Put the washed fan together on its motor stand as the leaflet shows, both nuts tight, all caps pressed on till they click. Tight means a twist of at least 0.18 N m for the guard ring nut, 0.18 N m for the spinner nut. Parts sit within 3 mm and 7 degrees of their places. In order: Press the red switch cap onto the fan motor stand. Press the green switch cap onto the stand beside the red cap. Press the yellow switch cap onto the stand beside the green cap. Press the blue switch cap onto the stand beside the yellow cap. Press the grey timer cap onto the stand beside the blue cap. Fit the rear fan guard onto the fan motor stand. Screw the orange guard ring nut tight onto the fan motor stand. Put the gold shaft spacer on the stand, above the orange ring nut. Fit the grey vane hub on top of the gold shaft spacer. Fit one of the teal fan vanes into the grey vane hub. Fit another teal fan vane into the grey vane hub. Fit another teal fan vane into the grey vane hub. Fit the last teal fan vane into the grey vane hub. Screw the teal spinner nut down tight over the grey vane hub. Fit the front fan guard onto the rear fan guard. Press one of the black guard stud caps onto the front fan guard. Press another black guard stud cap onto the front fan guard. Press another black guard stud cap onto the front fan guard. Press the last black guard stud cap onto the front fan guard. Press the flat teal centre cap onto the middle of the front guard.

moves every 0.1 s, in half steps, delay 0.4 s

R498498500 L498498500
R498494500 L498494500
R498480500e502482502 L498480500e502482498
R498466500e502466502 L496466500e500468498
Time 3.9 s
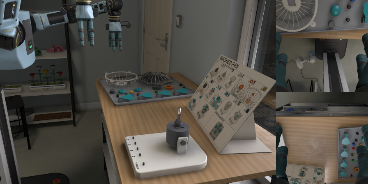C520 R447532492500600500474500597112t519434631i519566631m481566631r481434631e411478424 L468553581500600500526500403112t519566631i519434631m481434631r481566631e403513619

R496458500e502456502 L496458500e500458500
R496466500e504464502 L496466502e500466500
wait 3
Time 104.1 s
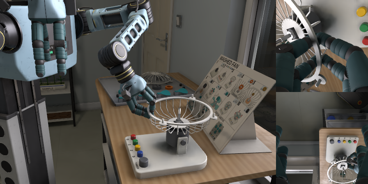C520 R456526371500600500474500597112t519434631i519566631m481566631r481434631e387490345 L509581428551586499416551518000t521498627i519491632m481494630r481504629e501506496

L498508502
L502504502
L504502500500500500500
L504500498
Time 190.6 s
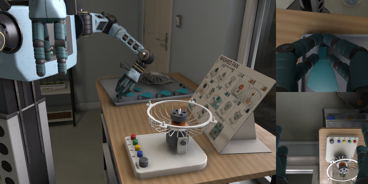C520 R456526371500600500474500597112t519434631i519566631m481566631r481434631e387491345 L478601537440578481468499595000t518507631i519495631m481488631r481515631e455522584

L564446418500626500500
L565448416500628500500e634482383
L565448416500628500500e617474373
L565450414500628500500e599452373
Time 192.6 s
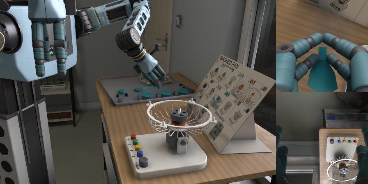C520 R456526371500600500474500597112t519434631i519566631m481566631r481434631e387491345 L522569476557578525541500409000t518507631i519494630m481488631r481515631e501497532

L519490391496632502500e493506525
L521490394494630501500e500502504
L520492399494622501500e508508485
L519492407492610501500
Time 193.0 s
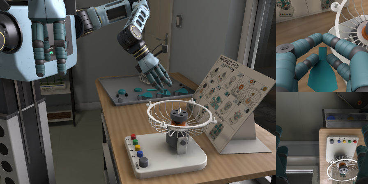C520 R456526371500600500474500597112t519434631i519566631m481566631r481434631e387491345 L525568458559579485475500403000t518507631i519494630m481488631r481515631e500497538

L517500427490586499500
L513508449490560499500
L507512473492534499500
hold
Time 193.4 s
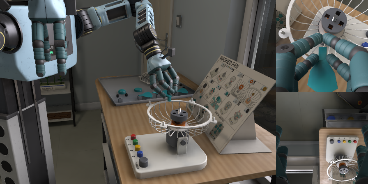C520 R456526371500600500474500597112t519434631i519566631m481566631r481434631e387491345 L527568441535581453420500440000t518507631i519494630m481488631r481515631e499497539

hold
hold
hold
hold
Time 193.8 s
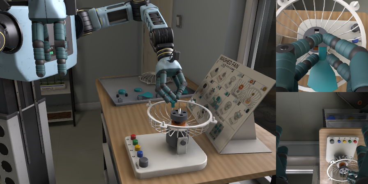C520 R456526371500600500474500597112t519434631i519566631m481566631r481434631e387491345 L529569431514579441403499476000t518507631i519494630m481488631r481515631e502502534

hold
hold
L500498504
hold
Li500504498
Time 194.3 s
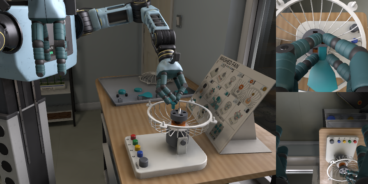C520 R456526371500600500474500597112t519434631i519566631m481566631r481434631e387491345 L529569430512579439402498478000t518507631i519494630m481488631r481515631e502504534

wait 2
L506500503504500502500
L512502501506500503500
L518502502508500505500
L520504500508500503500
L514504501
L508506501
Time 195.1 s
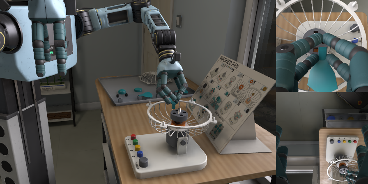C520 R456526371500600500474500597112t519434631i519566631m481566631r481434631e387491345 L530569430512579439402498478000t518507631i519494630m481488631r481515631e502504534

L502508502
L500510502500500500500
L498508502
hold
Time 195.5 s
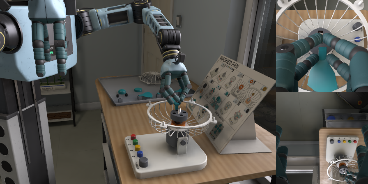C520 R456526371500600500474500597112t519434631i519566631m481566631r481434631e387491345 L532570430510581443403497478000t518507631i519494630m481488631r481515631e503505532

L498502502
hold
hold
hold
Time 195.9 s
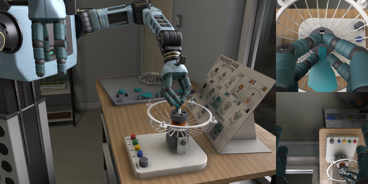C520 R456526371500600500474500597112t519434631i519566631m481566631r481434631e387491345 L533571430510582443403497478000t518507631i519494630m481488631r481515631e503505531

L498502502
L500506500
L498508500500496500500
L498510500500494500500
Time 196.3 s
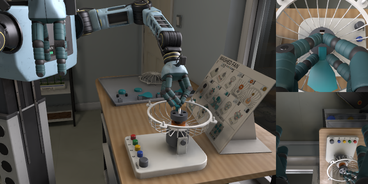C520 R456526371500600500474500597112t519434631i519566631m481566631r481434631e387491345 L533572430510582443403497478000t518507631i519494630m481488631r481515631e503505531

L496510502500492500500
L496510502500492500500
Lt500499499
L498504502500496500500
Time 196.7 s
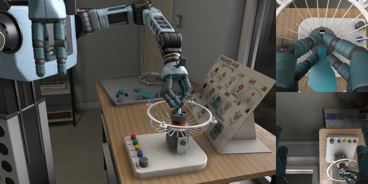C520 R456526371500600500474500597112t519434631i519566631m481566631r481434631e387491345 L533573430511582443403497477000t518507631i519494630m481488631r481515631e503506531

hold
Li500503499
hold
hold
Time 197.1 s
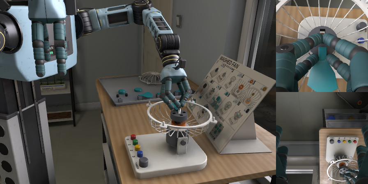C520 R456526371500600500474500597112t519434631i519566631m481566631r481434631e387491345 L533574430513582444404497474000t518508630i519494630m481488631r481515631e503505530

hold
hold
L498500500i500504499
Lt500498500
